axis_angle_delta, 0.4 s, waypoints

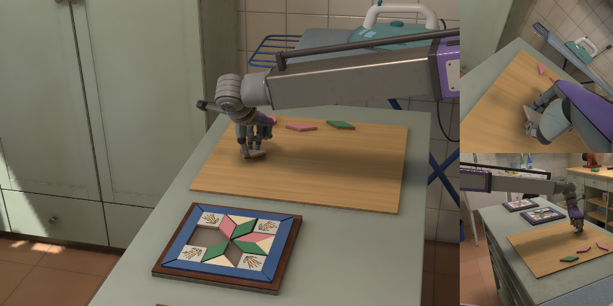R 824 -92 28, 0 0 -100, -10 -100 0, 23, tips 15 27 122, 24 64 123, 6 67 123, -8 29 71, -17 31 63. Base. Camera 285 1260 814, 35 -80 -48, -92 -38 -4

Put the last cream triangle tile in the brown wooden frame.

position: -0.3 3.9 2.8; rotation: -0.13 0.03 0.99 9.8; gripper: 0.8; thumb: 0.0 0.6 -0.1; index: 0.0 -0.1 -0.1; middle: 0.0 -0.5 -0.1; ring: 0.0 0.0 -0.2; little: 0.0 0.0 0.1
base: 0.0 0.0 0.0
